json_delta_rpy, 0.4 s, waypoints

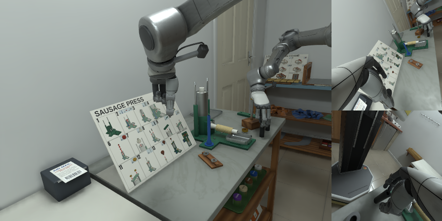R 385 -122 814, 0 0 -100, -51 86 0, 41, tips 14 22 134, 26 79 135, 6 79 135, -11 43 71. L 471 467 1023, 0 0 -100, -71 70 0, 20, tips 16 -25 122, 17 -76 123, 7 -47 80, -11 -43 71. Base. Camera 108 899 1202, 63 -72 -30, -77 -64 -7

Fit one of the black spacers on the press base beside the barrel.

{"right": {"position": {"x": 0.2, "y": 0.4, "z": -0.6}, "rotation": {"roll": 0.1, "pitch": 0.3, "yaw": -0.6}, "grip": 0.30, "thumb": {"thumb_x": 1.0, "thumb_y": 5.0, "thumb_z": 0.0}, "index": {"index_x": 0.0, "index_y": -5.0, "index_z": 0.0}, "middle": {"middle_x": 0.0, "middle_y": -5.0, "middle_z": 0.0}, "ring": {"ring_x": 0.0, "ring_y": 0.6, "ring_z": -0.3}}, "left": {"position": {"x": -0.4, "y": 0.4, "z": -0.8}, "rotation": {"roll": 0.1, "pitch": -0.1, "yaw": 0.9}, "middle": {"middle_x": 0.0, "middle_y": 0.0, "middle_z": 0.1}, "ring": {"ring_x": 0.0, "ring_y": 0.0, "ring_z": 0.1}}, "base": {"forward": 0.0, "left": 0.1, "turn_left": 0.0}}
